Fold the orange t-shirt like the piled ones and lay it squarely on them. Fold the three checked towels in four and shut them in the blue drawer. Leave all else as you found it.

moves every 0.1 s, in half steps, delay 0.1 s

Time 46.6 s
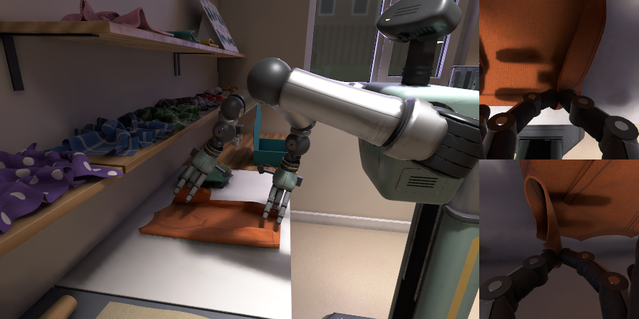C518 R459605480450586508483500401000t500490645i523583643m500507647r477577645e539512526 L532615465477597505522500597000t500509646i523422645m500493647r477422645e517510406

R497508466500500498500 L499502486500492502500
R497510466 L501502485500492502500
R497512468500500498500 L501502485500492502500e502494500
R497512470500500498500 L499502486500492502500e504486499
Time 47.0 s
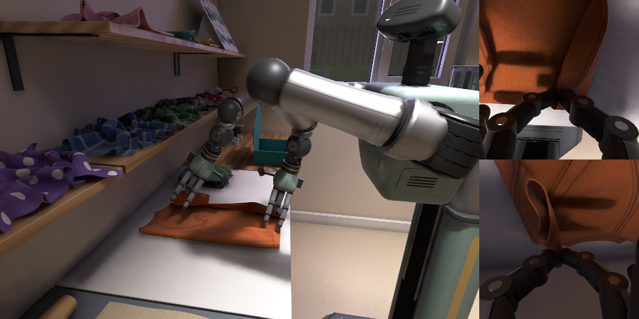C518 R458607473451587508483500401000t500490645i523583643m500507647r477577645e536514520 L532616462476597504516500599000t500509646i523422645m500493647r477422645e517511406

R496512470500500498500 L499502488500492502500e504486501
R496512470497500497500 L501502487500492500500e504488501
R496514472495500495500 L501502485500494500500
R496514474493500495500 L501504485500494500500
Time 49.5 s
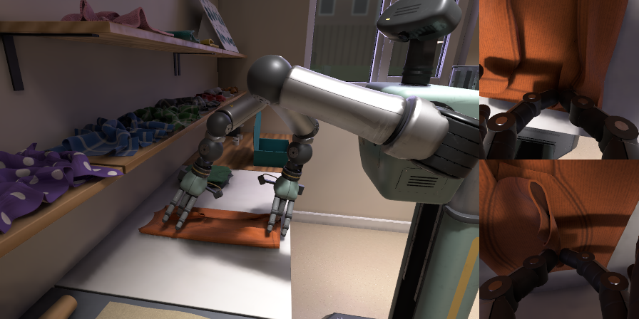C518 R455617457459591498483490402000t500490645i523583643m500507648r477577645e531523509 L531620455474597499504502600000t500509646i523422645m500493647r477422645e517509406

R500508492495500497500 L501504494490500500500
R500508492496500499500 L501506494490500500500
R501506494496500499500 L501504494492500502500
R501502496 L503502495494500501500
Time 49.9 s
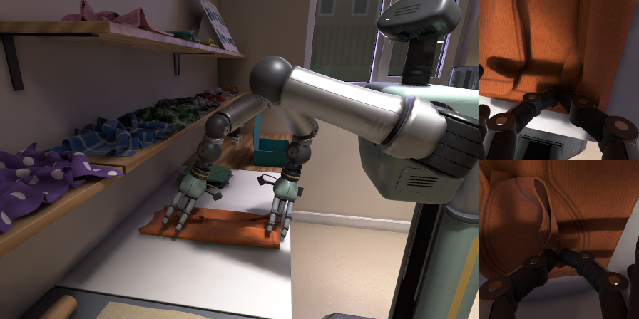C518 R455620456460592495483487402000t500490645i523583643m500507648r477577645e531525509 L531621454474596492503509600000t500509645i523422645m500493647r477422645e519510410

L502500498
hold
hold
hold
hold
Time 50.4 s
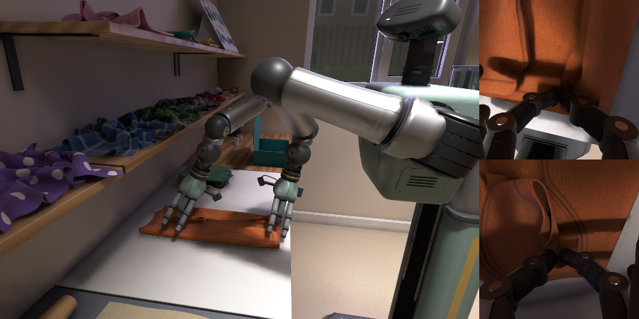C518 R455620455461592494483486402000t500490645i523583643m500507648r477577645e531526509 L531621453474596489503512599000t500509645i523422645m500493647r477422645e519510411

Rt500530481i500503498m500456465r500503499 L502498498t500485492i500498499m500523488r500498499
R502498498t500514491i500511493m500476484r500511494 L501498496t500496496i500488494m500509494r500489494
R501498496t500495498i500517488m500503497r500516491 L501498496t500509499i500486492m500492499r500484491
R501498494t500487500i500515489m500514499r500518489 L501498494t500513500i500484490m500486500r500480486
R501498494t500486501i500508494m500517500r500516489 L501498494t500514500i500487491m500484501r500485489
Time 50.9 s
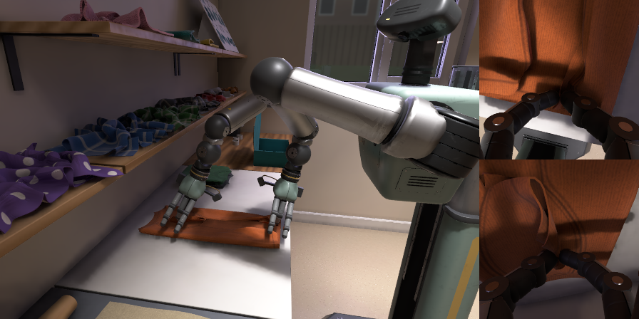C518 R455620455461592494483486402002t500488644i523594636m500508645r477590639e531526509 L531621452474596489503512599004t500512644i523411639m500491645r477409639e519510411

R500498492i500505496m500513501 L500498492t500509500i500489491m500491501
R500498492t500495501i500504496m500505501 L500498492t500504500
R502498491t500499500i500503497 L500498492t500501500r500499499
R502498489i500503497m500499500 L500498492i500498498
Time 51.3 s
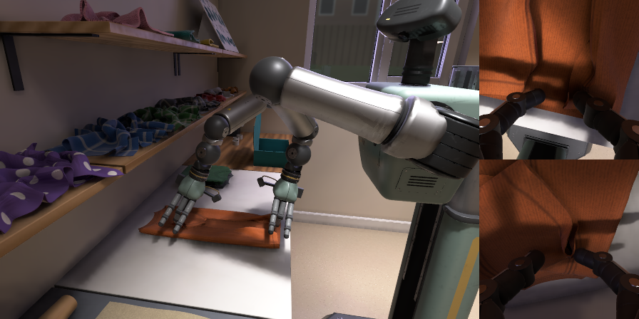C518 R454620453461592494483486402028t500477645i523600632m500522647r477602630e530526508 L530621451474596489503512599026t500523645i523401633m500479646r477397629e519510409

R499498488i500503498e499496486 L500498492i500498498
R499498484 L502500489
R498496482i500503497 L501500487i500495496r500498498
R499498476 L501498485
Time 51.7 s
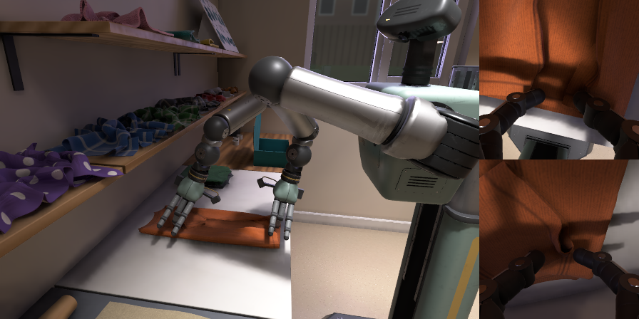C518 R454620451461592494483486402027t500477645i523601631m500521646r477602630e530526505 L530621449474596489503512599027t500523645i523403634m500479646r477399631e518509408

R497500470i500501499 L501498485i500494494
R495500468 L502500483i500497497
R495498466 L502500483i500497497
R497498466 L502500483
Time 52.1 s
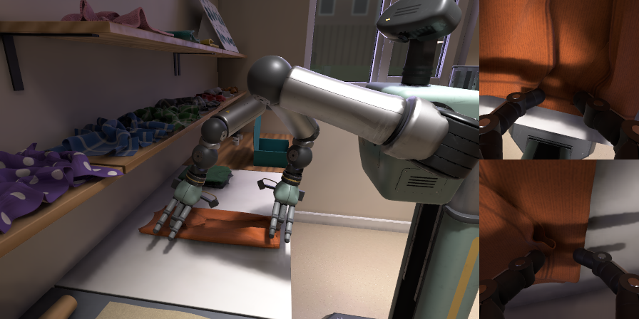C518 R453620444461592494483486402027t500477645i523602629m500521646r477602630e529527499 L530621446474596489503512599027t500523645i523400632m500479646r477399631e517509406

R497498468 L502498481
R496498474 L502498481
R497498478 L500498482
R499498486 L499498484
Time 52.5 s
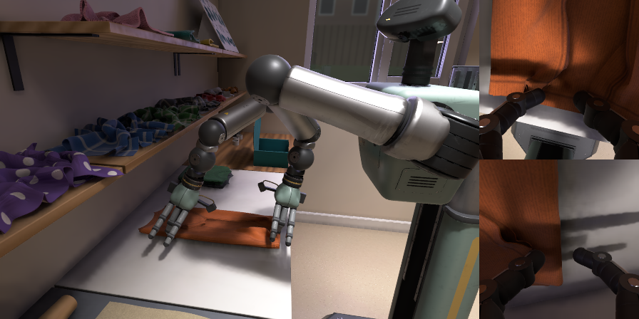C518 R451620438461592494483486402027t500477645i523603629m500521646r477602630e529528492 L530621442474596490503512599027t500523645i523399631m500479646r477399631e516509403

R502496491 L500498484
R509488496503500503500 L498490482502502500500
R516476497507500505500 L496478482504504499500
R521462495509500504500 L494466481506506499500
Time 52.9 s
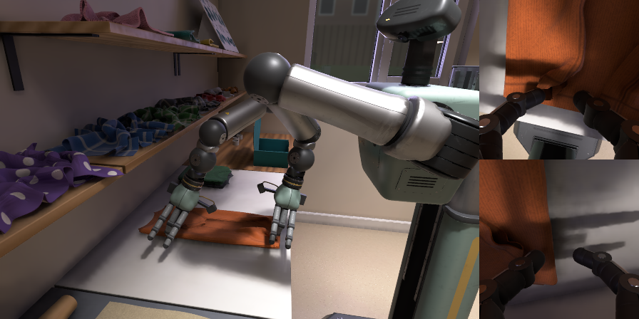C518 R452619436459591496483488402027t500477645i523603629m500521646r477602630e529528490 L529620438474596491504511599027t500523645i523399631m500479646r477399631e515508399

R529450494509500504500 L494458481506504499500e500464445
R532444495509500504500e508454498 L491452479506504499500
R532446495507500505500 L492452483506504499500
R522464497 L496468491
